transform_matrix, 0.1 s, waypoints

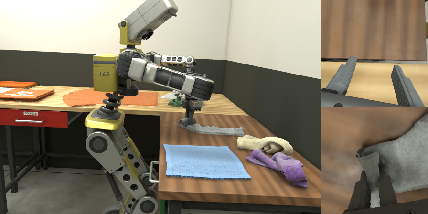R 341 0 820, -4 6 -100, 50 -86 -7, 12. L 368 291 919, -10 -46 -88, -98 22 0, 55. Base. Camera 134 -1266 1184, 5 97 -22, 100 -4 5
right matrix: 0.864 0.503 -0.035 0.341 0.504 -0.862 0.057 0.000 -0.002 -0.067 -0.998 0.820; gripper: 0.012
left matrix: -0.197 -0.975 -0.100 0.368 -0.861 0.221 -0.458 0.291 0.469 -0.004 -0.883 0.919; gripper: 0.055
base: 0.000 0.000 0.000

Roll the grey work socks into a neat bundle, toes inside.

right matrix: 0.864 0.500 -0.059 0.342 0.504 -0.856 0.113 -0.001 0.006 -0.127 -0.992 0.824; gripper: 0.009
left matrix: -0.190 -0.977 -0.096 0.368 -0.865 0.213 -0.454 0.291 0.464 -0.004 -0.886 0.919
